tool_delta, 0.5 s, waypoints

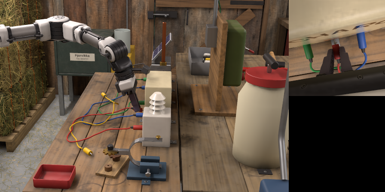R -20 548 1348, 33 94 -2, -6 0 -100, 14. Camera 605, 0 35 94, 100 -1 0

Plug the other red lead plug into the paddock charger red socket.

R501500506500501500486
